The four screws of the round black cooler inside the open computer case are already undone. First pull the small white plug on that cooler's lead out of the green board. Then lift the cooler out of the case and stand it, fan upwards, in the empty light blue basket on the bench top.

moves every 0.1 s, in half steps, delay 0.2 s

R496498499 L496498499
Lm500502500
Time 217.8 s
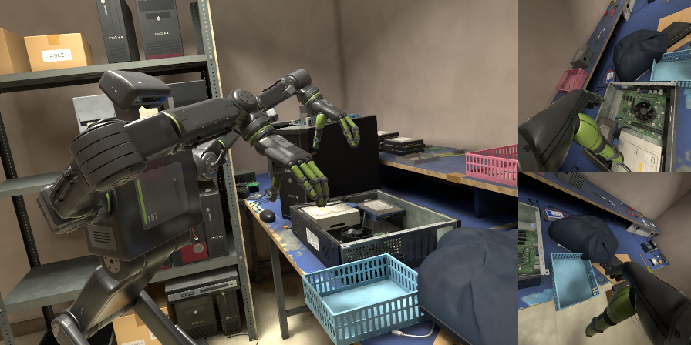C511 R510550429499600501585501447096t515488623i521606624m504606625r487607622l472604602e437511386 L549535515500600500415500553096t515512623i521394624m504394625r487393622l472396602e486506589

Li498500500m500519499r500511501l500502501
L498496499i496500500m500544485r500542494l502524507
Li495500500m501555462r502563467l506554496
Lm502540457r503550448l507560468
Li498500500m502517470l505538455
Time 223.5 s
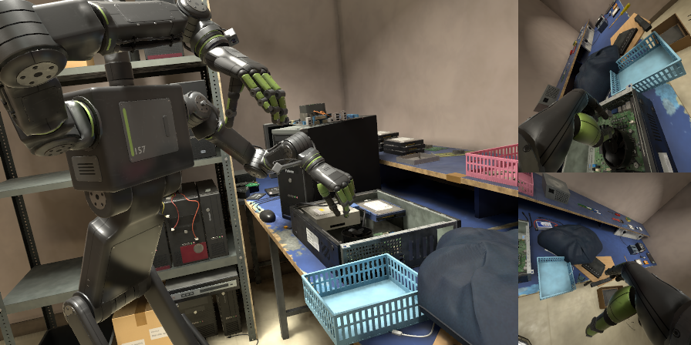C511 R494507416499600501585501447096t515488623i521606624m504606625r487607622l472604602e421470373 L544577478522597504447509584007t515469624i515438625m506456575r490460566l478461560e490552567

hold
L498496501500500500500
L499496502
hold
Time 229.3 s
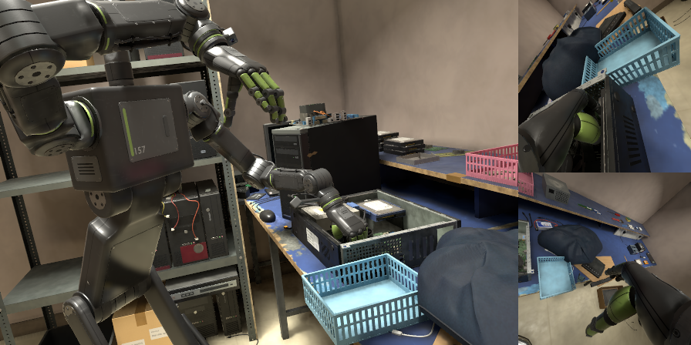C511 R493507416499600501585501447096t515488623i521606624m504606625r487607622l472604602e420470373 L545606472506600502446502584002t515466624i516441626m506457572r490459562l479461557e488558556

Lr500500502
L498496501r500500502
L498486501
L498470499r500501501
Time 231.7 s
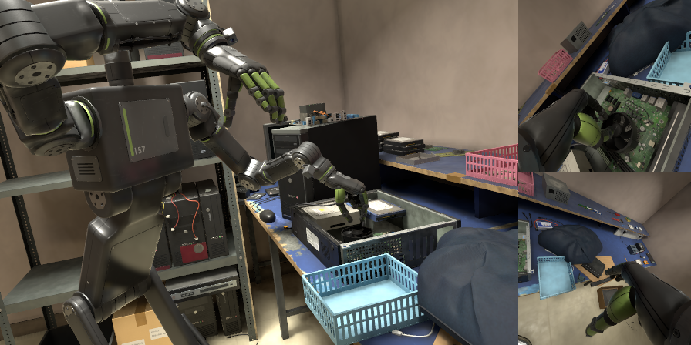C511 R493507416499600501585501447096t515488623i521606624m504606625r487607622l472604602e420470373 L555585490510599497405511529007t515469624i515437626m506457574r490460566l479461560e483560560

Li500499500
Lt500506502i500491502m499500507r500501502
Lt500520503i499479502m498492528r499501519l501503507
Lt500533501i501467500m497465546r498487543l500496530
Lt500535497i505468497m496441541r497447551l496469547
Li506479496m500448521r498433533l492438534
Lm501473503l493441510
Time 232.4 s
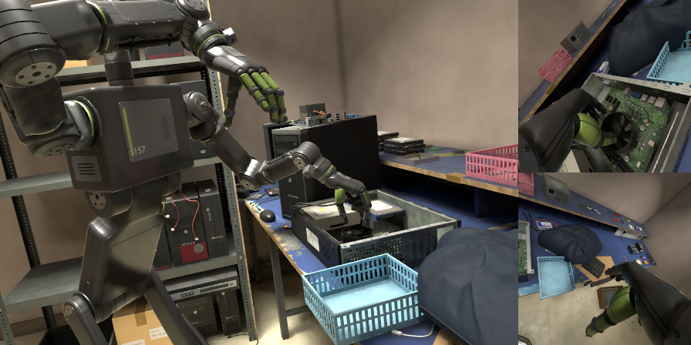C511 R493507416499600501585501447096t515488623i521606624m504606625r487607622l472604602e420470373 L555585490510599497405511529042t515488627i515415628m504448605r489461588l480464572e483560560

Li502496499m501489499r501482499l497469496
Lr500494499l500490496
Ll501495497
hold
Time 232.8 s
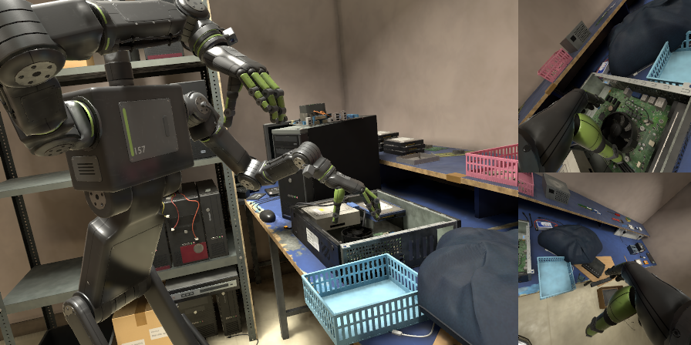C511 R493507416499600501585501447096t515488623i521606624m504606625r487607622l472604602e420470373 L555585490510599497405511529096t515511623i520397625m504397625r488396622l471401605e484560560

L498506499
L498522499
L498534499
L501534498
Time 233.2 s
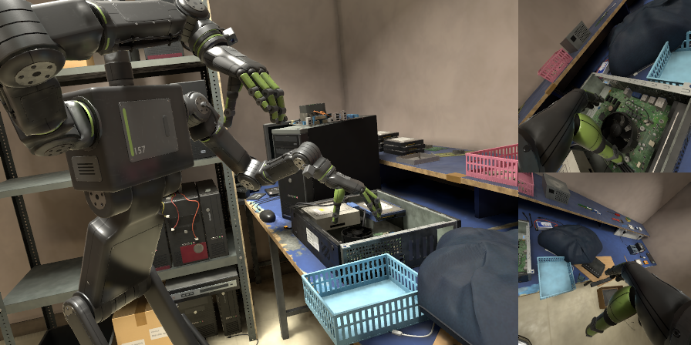C511 R493507416499600501585501447096t515488623i521606624m504606625r487607622l472604602e420470373 L555586490510599497405511529096t515512623i521394624m504393625r487393622l473398604e483560560

L500532500
L498528499
L496524499
L496518499
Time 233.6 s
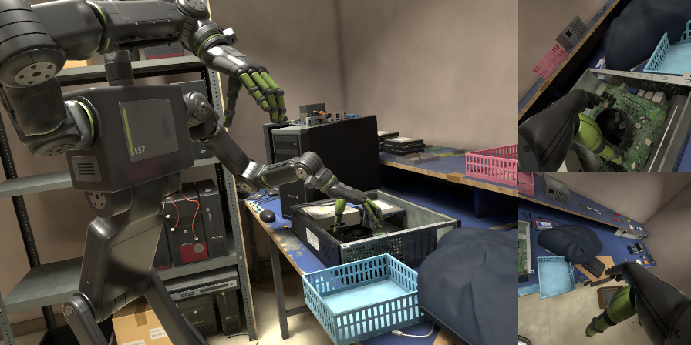C511 R493507416499600501585501447096t515488623i521606624m504606625r487607622l472604602e420470373 L555593490510599497405511529096t515512623i521394624m504393625r487393622l473399604e481562560

L498512501
hold
hold
L498498499
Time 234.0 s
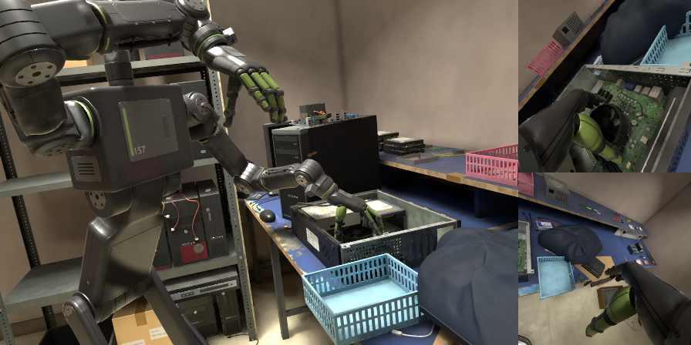C511 R493507416499600501585501447096t515488623i521606624m504606625r487607622l472604602e420470373 L555598490510599497405511529096t515512623i521394624m504393625r487393622l473399604e479563559

hold
Lt500485501i500512501m500512500r500512500l499511505
hold
Lt500492501i500513500m500512500r500511500l500512504
Lt500501500i500501500m501500500r500505500l500502501
Lt501484501i500505501m501502500l500495498
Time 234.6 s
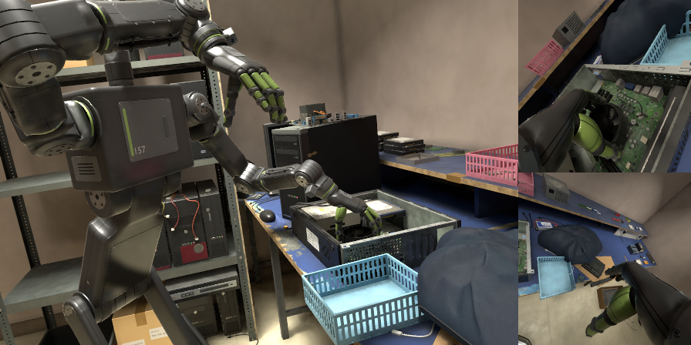C511 R493507416499600501585501447096t515488623i521606624m504606625r487607622l472604602e420470373 L555598490510599497405511529084t515502624i521404625m504402625r487403622l472408608e479563559

Lt501467500i499511502m500505500
Lt502458497i499518501m500510500r500504500
Lt501461497i499519501m500511500
L498492499i499521501m501513500l499497499
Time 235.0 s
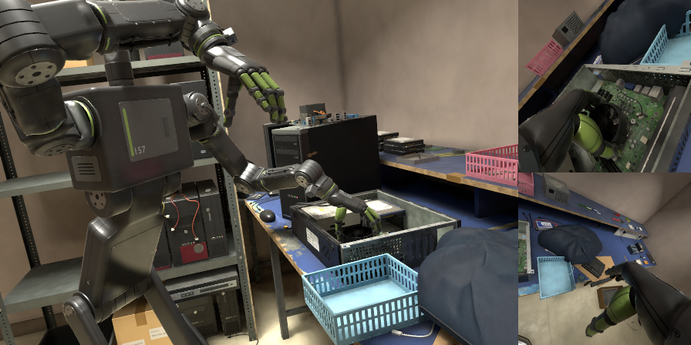C511 R493507416499600501585501447096t515488623i521606624m504606625r487607622l472604602e420470373 L555599490510599497405511529082t516501624i521405625m504403625r487405621l473411609e479563559

L498486499r501506501
L500468500
L500446500t500461496
L498424499r501504500
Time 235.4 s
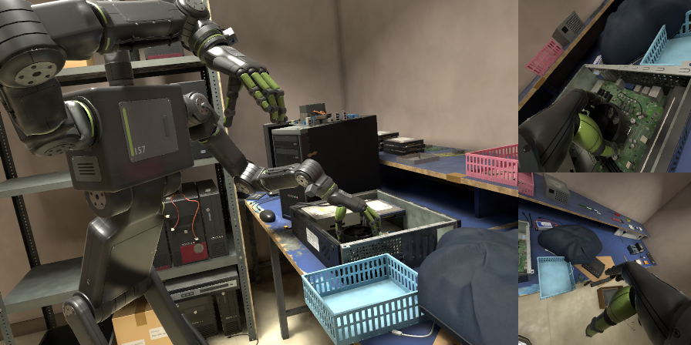C511 R493507416499600501585501447096t515488623i521606624m504606625r487607622l472604602e420470373 L555598490510599497405510529081t516500625i521405626m504404625r487405621l473410609e480563559

L497410497
L495402495
L494398492e545474487
L492394490
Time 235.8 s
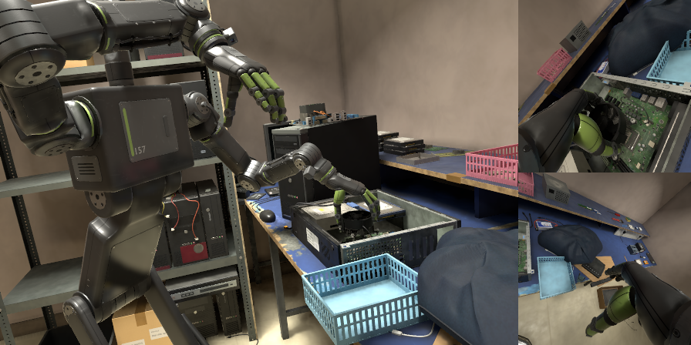C511 R493507416499600501585501447096t515488623i521606624m504606625r487607622l472604602e420470373 L555584490510599497405511529081t516500625i521405626m504403625r487405622l473409609e484560559

L493392488
L493392488
L491392487t499462496r502505500
L491392487
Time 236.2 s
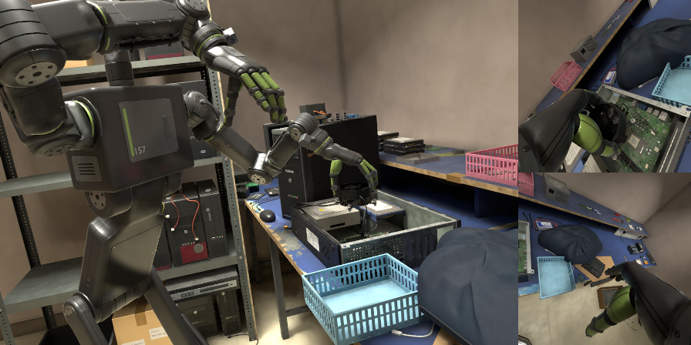C511 R493507416499600501585501447096t515488623i521606624m504606625r487607622l472604602e420470373 L554562488510599497405511529081t516500625i521405626m504403625r487405622l473409609e494554555

L492392485
L488400474500506500500
L483416456500514500500e545444456
L478444436502524501500e541440478
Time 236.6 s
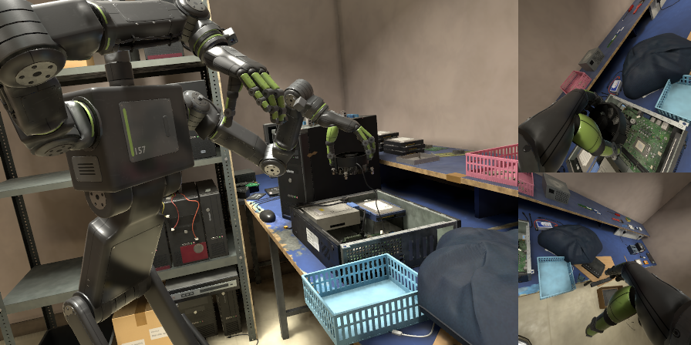C511 R493507416499600501585501447096t515488623i521606624m504606625r487607622l472604602e420470373 L553539485510599497405511529081t515500625i521405626m504403625r488405621l473409609e505546546

L476472423500530500500e528456481
L475492416500534500500e514482464
L474498412498536499500
L473500410498536499500
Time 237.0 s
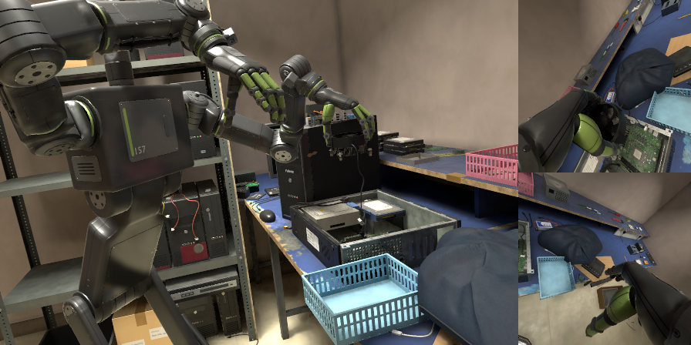C511 R493507416499600501585501447096t515488623i521606624m504606625r487607622l472604602e420469373 L549527472509599496411510544081t515500625i521405626m504403625r488405621l473409609e513534539

L472498412498536499500
L472508412500532500500
L474526412500524500500
L475544416498516499500
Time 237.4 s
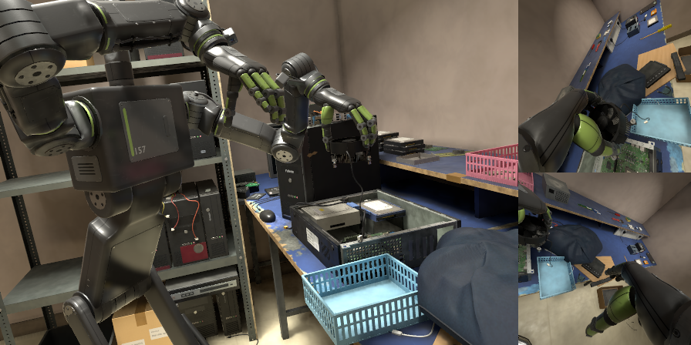C511 R493507416499600501585501447096t515488623i521606624m504606625r487607622l472604602e420470373 L544527453508599493426510567081t515500625i521405626m504403625r488405621l473409609e514533528

L476558423
L478572436
L484586454e464548480
L493594473
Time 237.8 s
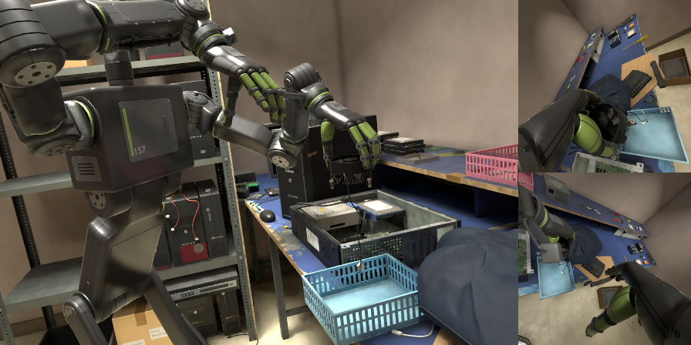C511 R493507416499600501585501447096t515488623i521606624m504606625r487607622l472604602e420469373 L539537434507600493436510576081t515500625i521405626m504403625r488405621l473409609e511536517

L503598488
L513600499
L522600502
L522586502
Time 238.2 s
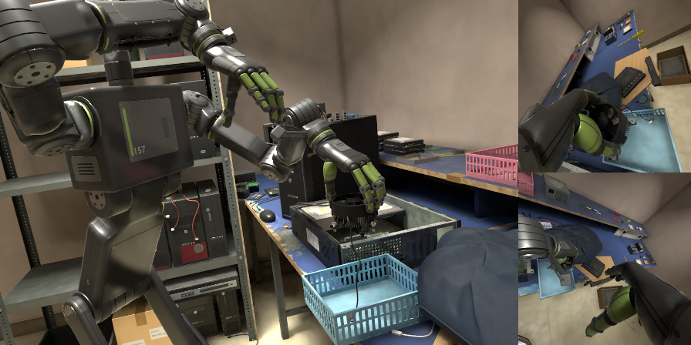C511 R493507416499600501585501447096t515488623i521606624m504606625r487607622l472604602e420469373 L538557426507599492435510576081t515500625i521405626m504403625r488405621l473409609e504546515

L518564501
L510538501
L504512501
Lt502462496r501506501
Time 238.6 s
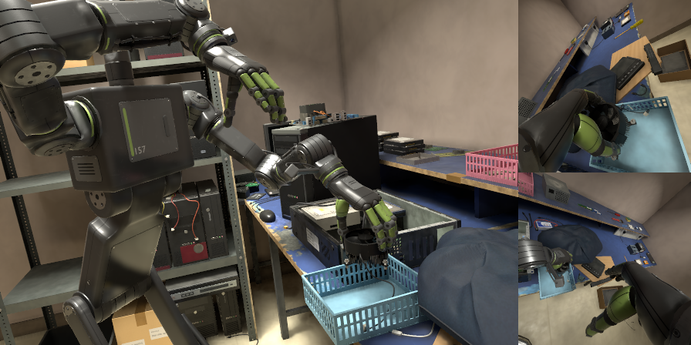C511 R493507416499600501585501447096t515488623i521606624m504606625r487607622l472604602e420469373 L543577426506599492435510576081t515500625i521405626m504403625r488405621l473409609e500552518

hold
hold
hold
hold
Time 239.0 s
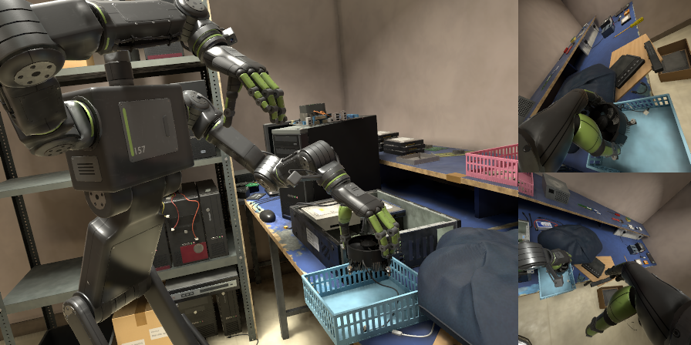C511 R493507416499600501585501447096t515488623i521606624m504606625r487607622l472604602e420469373 L543579426507599492435510576081t515500625i521405626m504403625r488405622l473409609e499552519

hold
hold
hold
hold
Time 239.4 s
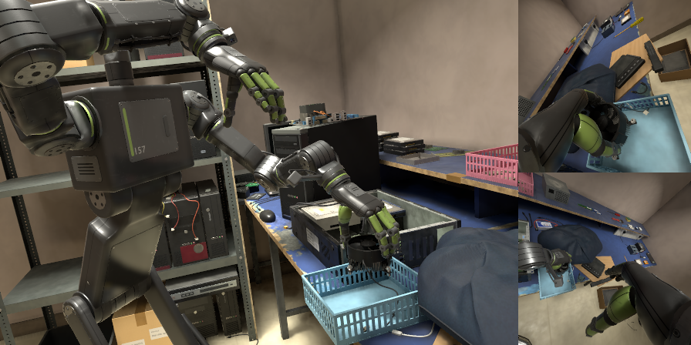C511 R493507416499600501585501447096t515488623i521606624m504606625r487607622l472604602e420469373 L543579426507599492435510575081t516500624i521405626m504404625r488405622l473409609e499552519

L498518501
L498542501
L498560501t500462496i498520500r501505500
L499564502
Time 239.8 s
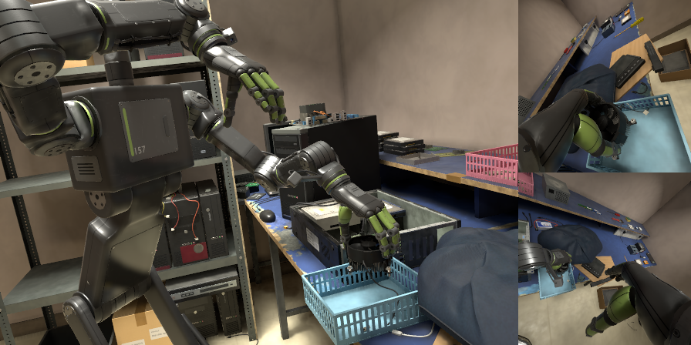C511 R493507416499600501585501447096t515488623i521606624m504606625r487607622l472604602e420469373 L543580426507599492435511575081t516500624i521405626m504403625r488405622l473409609e499553519

L498564501
L498552501
L496536501
L498522501
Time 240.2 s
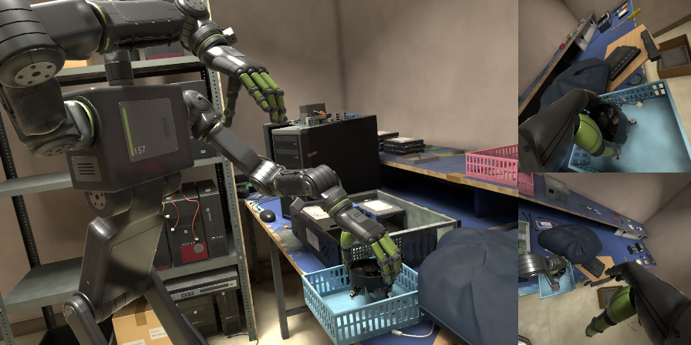C511 R493507416499600501585501447096t515488623i521606624m504606625r487607622l472604602e420469373 L543595426507599492435510576081t516500624i521406626m504404625r487405622l473409609e495556519

L499514502
L499510502
L498504501
hold
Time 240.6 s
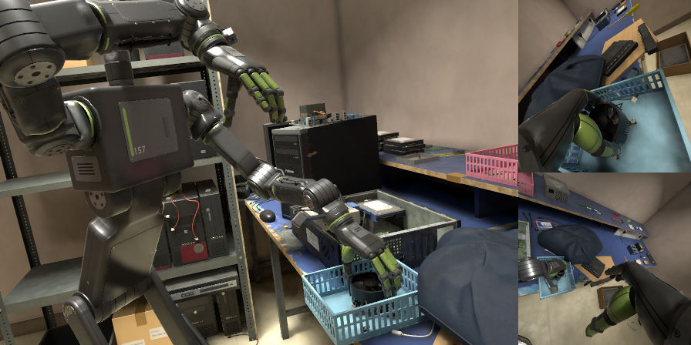C511 R493507416499600501585501447096t515488623i521606624m504606625r487607622l472604602e420469373 L543602426507599492435510575081t516500624i521406625m504404625r487405622l473409609e493558519

hold
hold
L499498502
Lt499473499i499514501m501509500r501504500l500499500
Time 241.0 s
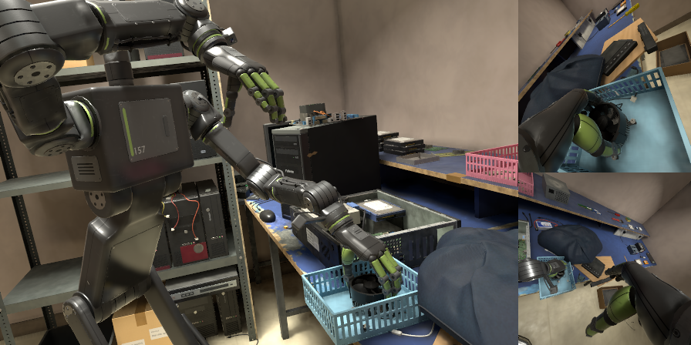C511 R493507416499600501585501447096t515488623i521606624m504606625r487607622l472604602e420469373 L543602426507599492435511576081t515500624i521405625m504403625r487405622l473409609e493558519

Lt500492501i500504501m500503500r500501500
Lt500501500i500499500m500499500r500499500
Lt500503500i500497500m500496500r500496500l500497499
Lt500505500i500495500m500494500r500495500l500495498
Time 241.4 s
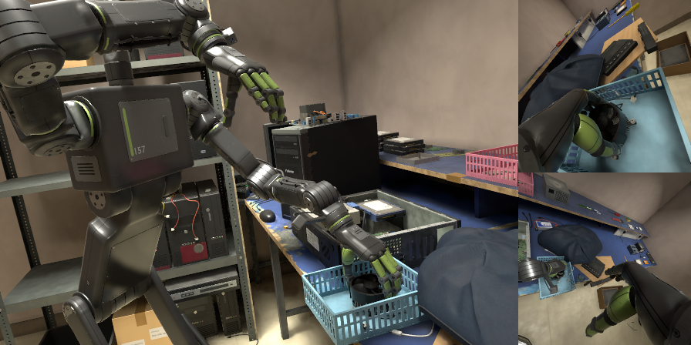C511 R493507416499600501585501447096t515488623i521606624m504606625r487607622l472604602e420470373 L543602426507599492435511575082t515501624i521405626m504403625r487405621l473408608e493558518

Lt500509499i499492499m500492500r500492500l500490495
Lt500507499i499495499m500496500
Lt500503500l499494497
hold
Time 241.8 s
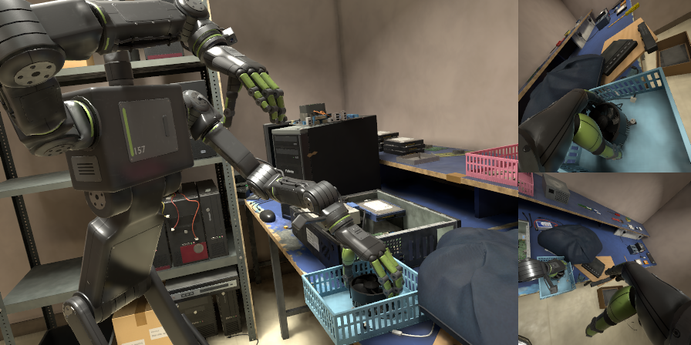C511 R493507416499600501585501447096t515488623i521606624m504606625r487607622l472604602e420470373 L543602426507599492435510575095t515508624i521398625m504397626r487399622l473403606e493558518

hold
L498496501
L498484501
L499470502
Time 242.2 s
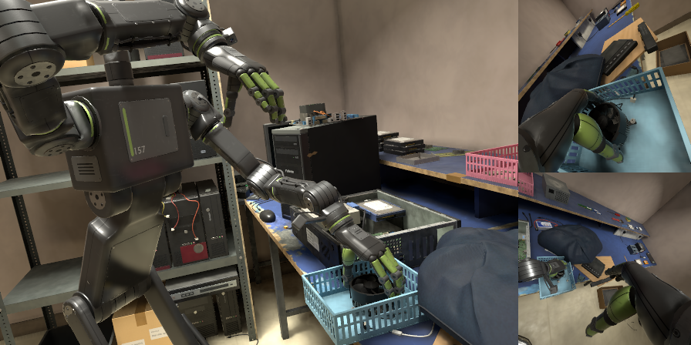C511 R493507416499600501585501447096t515488623i521606624m504606625r487607622l472604602e420470373 L543603426507599492435510575096t515511624i521396625m504395625r487395621l472398603e493558518

L499452502
L495440505e519486507
L488426513
L482416522
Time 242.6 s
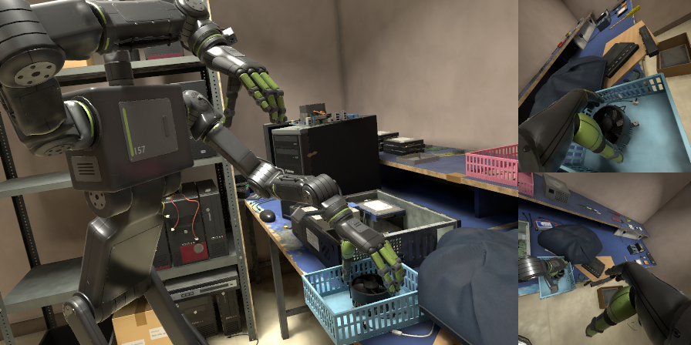C511 R493507416499600501585501447096t515488623i521606624m504606625r487607622l472604602e420470373 L543597426507599492435511575096t515511624i521396625m504395625r487395621l472397603e494557519

L475410530
L473412532
L476428527
L482450520
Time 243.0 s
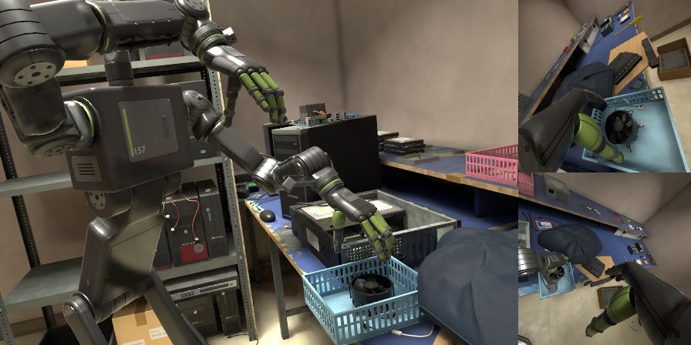C511 R493507416499600501585501447096t515488623i521606624m504606625r487607622l472604602e420470373 L540580430507599492435511575096t515511624i521396625m504395625r487395621l472397603e498554524

L489474509
hold
hold
hold
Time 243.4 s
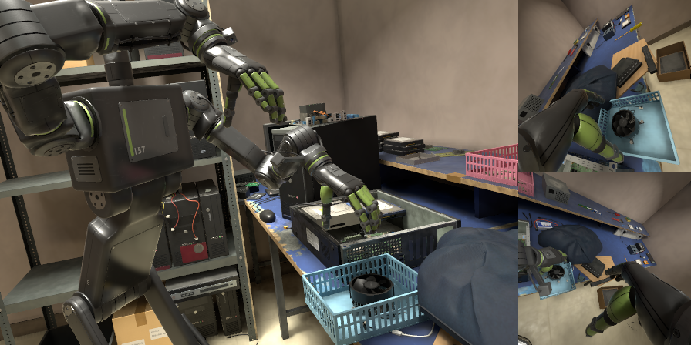C511 R493507416499600501585501447096t515488623i521606624m504606625r487607622l472604602e420470373 L536569435507599492435511575096t515511624i521396625m504395625r487395621l472397603e500553526

hold
hold
hold
hold
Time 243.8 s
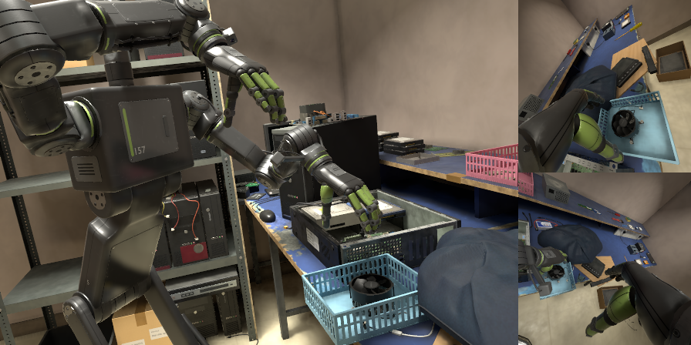C511 R493507416499600501585501447096t515488623i521606624m504606625r487607622l472604602e420470373 L536569434507599492435511575096t515511624i521396625m504395625r487395621l472397603e500553526

hold
hold
hold
hold
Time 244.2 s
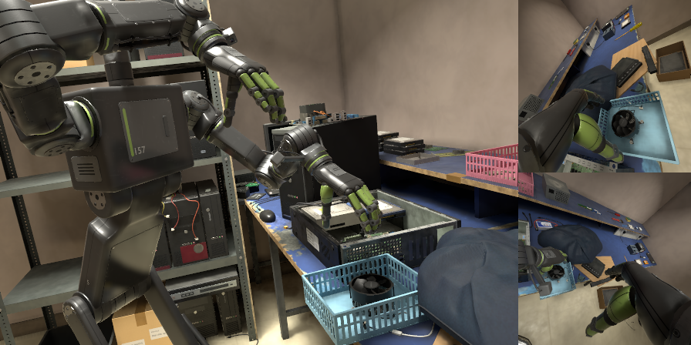C511 R493507416499600501585501447096t515488623i521606624m504606625r487607622l472604602e420470373 L536569434507599492435511575096t515511624i521396625m504395625r487395621l472397603e500553526

done
